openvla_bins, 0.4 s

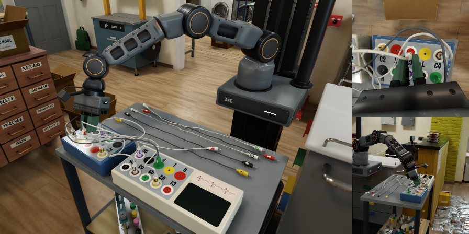R -272 33 743, -17 98 11, -93 -19 32, 11. Base. Camera 1372, 1 -85 -53

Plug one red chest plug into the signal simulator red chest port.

128 132 129 128 128 128 20 128 128 128
